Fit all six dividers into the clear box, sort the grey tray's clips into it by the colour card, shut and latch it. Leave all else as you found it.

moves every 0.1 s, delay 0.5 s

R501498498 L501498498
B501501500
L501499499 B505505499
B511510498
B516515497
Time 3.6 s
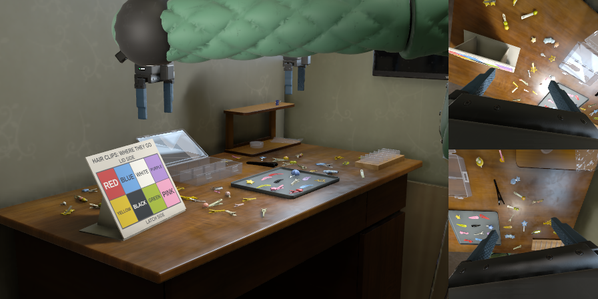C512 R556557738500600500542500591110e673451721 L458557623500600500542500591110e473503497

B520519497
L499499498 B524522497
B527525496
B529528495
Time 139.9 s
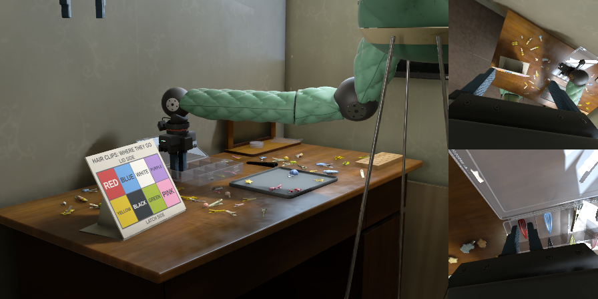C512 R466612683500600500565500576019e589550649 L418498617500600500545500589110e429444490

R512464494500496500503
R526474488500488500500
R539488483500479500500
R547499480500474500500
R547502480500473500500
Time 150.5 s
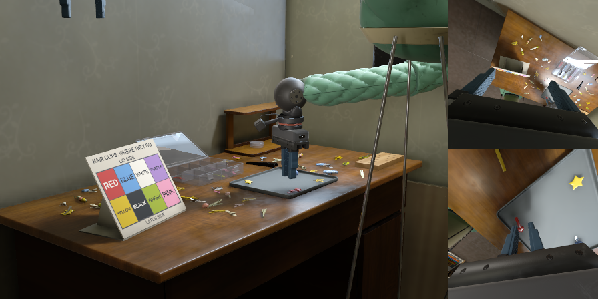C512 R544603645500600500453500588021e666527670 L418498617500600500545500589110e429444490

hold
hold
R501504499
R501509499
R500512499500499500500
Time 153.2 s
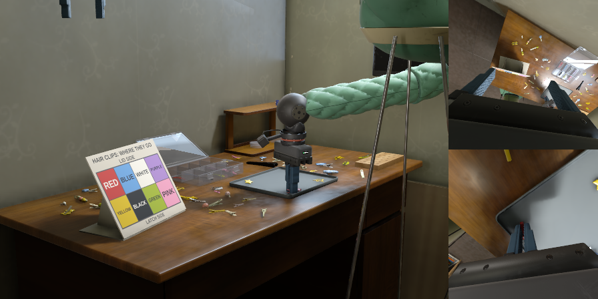C512 R545612643500600500452500588006e666530667 L418499617500600500545500589110e429444490

hold
hold
hold
R500488499
R498476500
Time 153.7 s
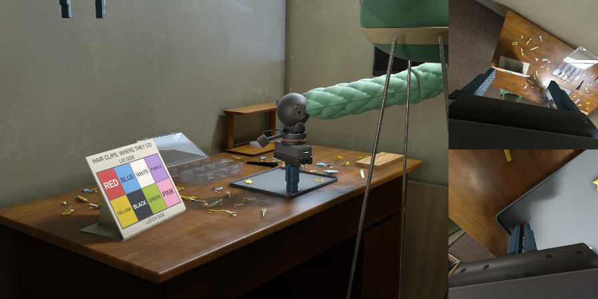C512 R545612643500600500452500588006e666530667 L418498617500600500545500589110e429444490

R488471505500504500500
R476472512500509500500
R462481518500514500500
R454492522500518500500
R450497523500520500500
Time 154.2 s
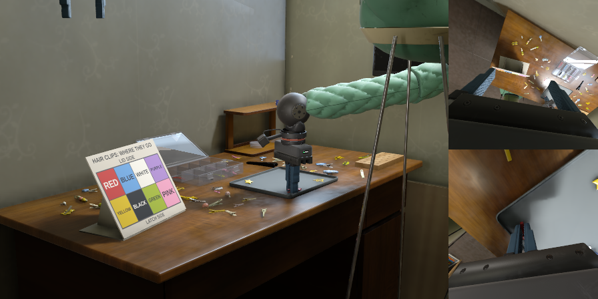C512 R544609644500600500452500588006e666529668 L418498617500600500545500589110e429444490

R450497524500520500500
R450496525501520501500e448524486
R451496524501520501500
R451497523501520500500
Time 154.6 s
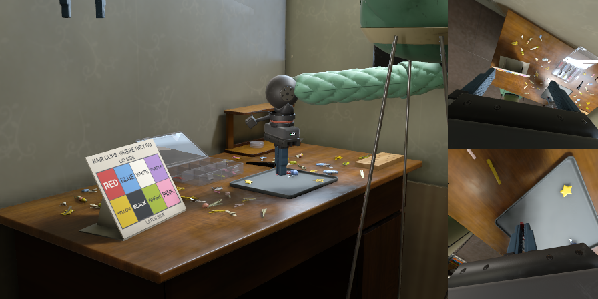C512 R535600649500600500462500593006e659532668 L418498616500600500545500589110e429444490

R451497524501520500500
R451497524501520500500
R451497524501519501500
R451496524501520501500
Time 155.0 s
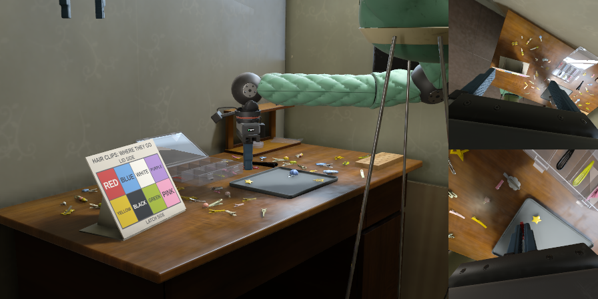C512 R511600661500600500495500600006e635544662 L418499617500600500545500589110e429444490

R453497523501519500500
R460498520501516500500
R469500515501513501500
R482504509501508501500
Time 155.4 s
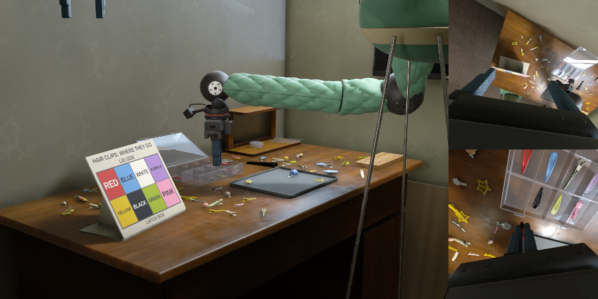C512 R489599671501600500525500597006e612548658 L418499617500600500545500589110e429444490

R492507504
R498506501
hold
R501499499500500500500
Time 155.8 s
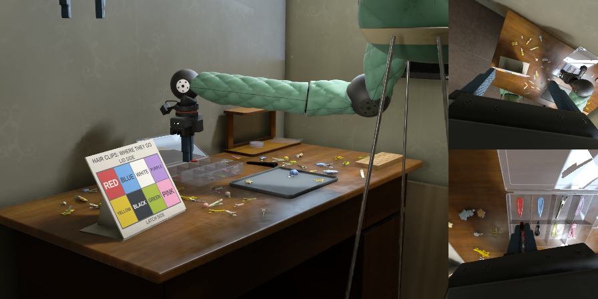C512 R470599681501600500549500587006e593548654 L418499617500600500545500589110e429444490

hold
hold
hold
R500505499
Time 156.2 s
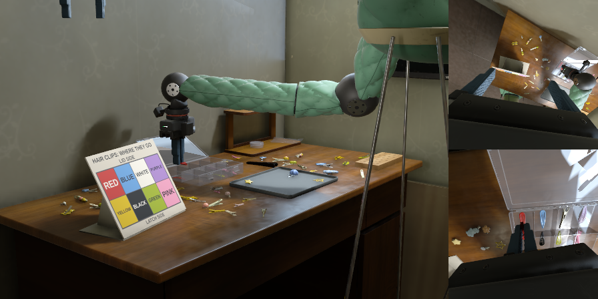C512 R466602683500600500553500585006e590548654 L418498617500600500545500589110e429444490

R500512499
R500516499
R500516499
R501513499
R501507498500500500510
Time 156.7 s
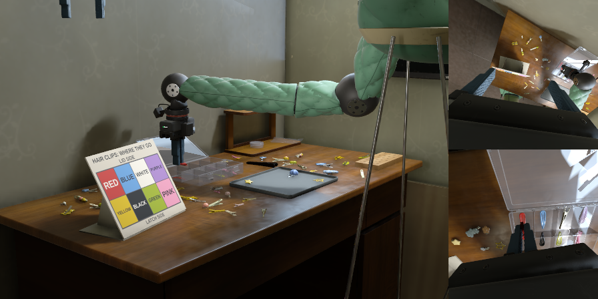C512 R466602683500600500553500585006e590548653 L418499616500600500545500589110e429444490

R501502498500500500506
hold
hold
hold
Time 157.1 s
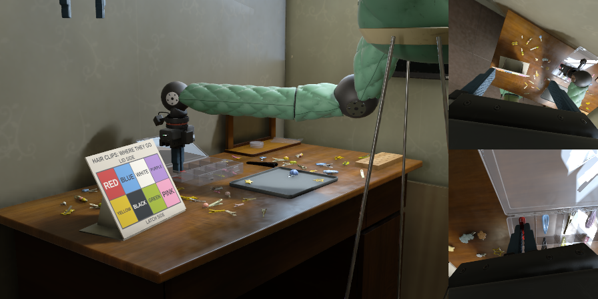C512 R466610683500600500553500585006e590549652 L418498617500600500545500589110e429444490

hold
R500488499
R502476499
R509466500500499500500
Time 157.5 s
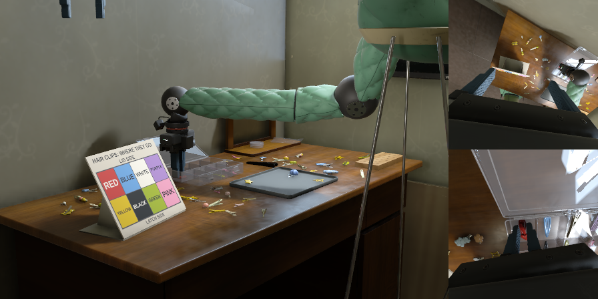C512 R466611683500600500553500585012e590549651 L418498617500600500545500589110e429444490

R519464500500498500528
R535476501500495500500
R548493501500492500500
R557501503500491500500
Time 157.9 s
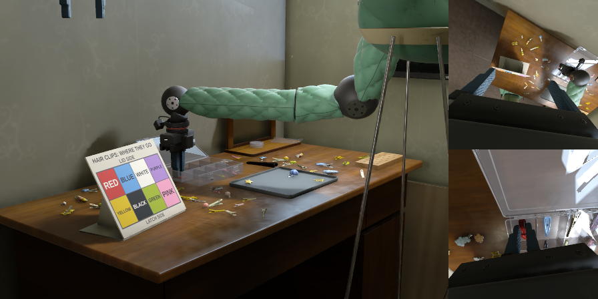C512 R466610683500600500553500585012e590549652 L418499617500600500545500589110e429444490

R557502503500491500500
R555503502500491500500
R556503501500491499500
R556502502500490499500
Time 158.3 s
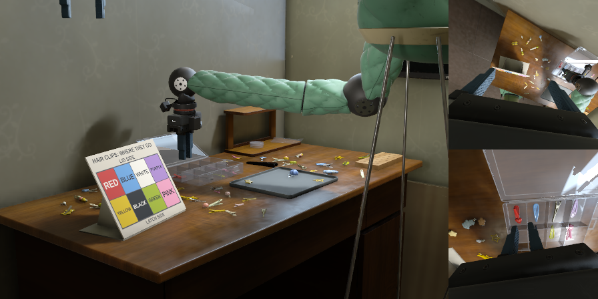C512 R477597684500600500548500588040e605548657 L418498617500600500546500589110e429444490

R555502502499490500500
R555503502499491500500
R555503502500491500500
R556503502500491500500
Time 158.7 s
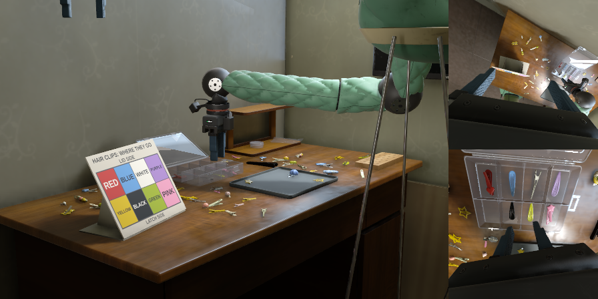C512 R498599685499600501537500593040e623546660 L418498617500600500545500589110e429444490

R553502502500491500500
R548502502500492499500
R539502501500494499500
R525505500500496500500
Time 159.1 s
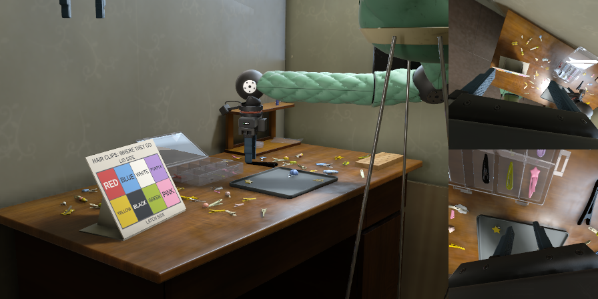C512 R525601686500600500522500598040e653537665 L418498617500600500545500589110e429444490

R513508500
R506506499
R502501499
hold
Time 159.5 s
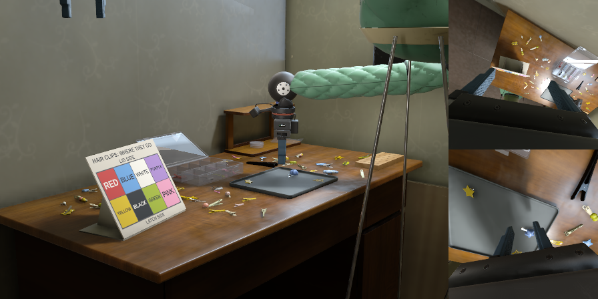C512 R544602687500600500511500599040e668528667 L418498617500600500545500589110e429444489

hold
R501499499500497500500
R500499499500494500500
R499500499500491500500
